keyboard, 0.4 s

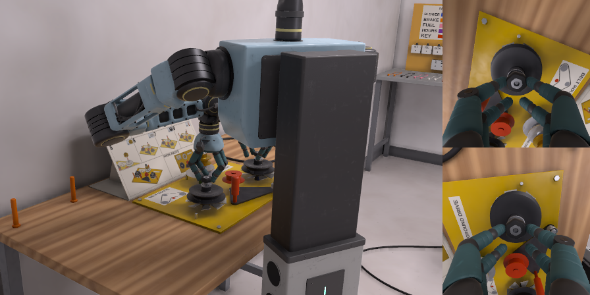R 128 499 1516, 0 100 0, 77 0 -64, 30, tips 19 -24 131, 19 23 131, -19 22 131, -19 -24 131. L -28 499 1303, 0 100 0, -96 0 29, 26, tips 19 22 130, 19 -21 130, -19 -13 128, -19 13 128. Base. Camera 608, 1 30 95, 100 -2 0

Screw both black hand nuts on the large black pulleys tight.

R> s1 q1 x19 thumb 0 20 -8 index 0 -31 -15 middle 0 -31 -14 ring 0 31 -14 L> q1 z9 thumb 0 5 2 index 0 -9 3 middle 0 -8 2 ring 0 8 2
